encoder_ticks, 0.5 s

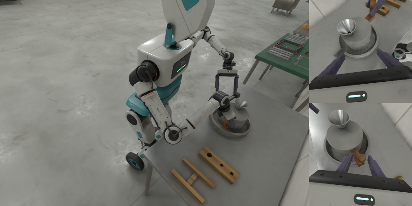R joints 51 14 -55 104 -137 83 19, 507 60 893, 39 44 -81, 75 -66 0, 60. L joints 65 96 -77 124 -75 44 -31, 409 309 902, 40 -47 -79, -76 -64 0, 128. Torso joints 334. Base. Camera 435 -739 1599, -36 62 -69, 82 57 8
2632,2210,1419,3231,488,2995,2260,60,2784,3144,1172,3456,1189,2550,1692,128,334,0,0,2048

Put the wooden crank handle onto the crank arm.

2639,2228,1434,3274,507,3026,2273,60,2784,3144,1172,3457,1189,2550,1693,128,334,0,0,2048
